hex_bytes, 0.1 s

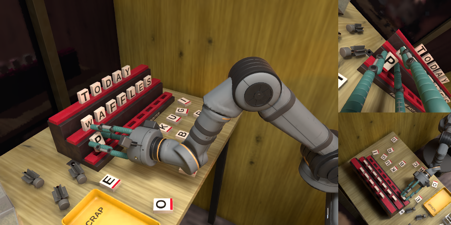R -214 468 578, -90 12 42, -11 -99 5, 43. Base. Camera 571, 0 55 83, 100 0 0

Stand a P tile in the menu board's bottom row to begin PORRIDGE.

8007E780878B7BD803AD3800800800
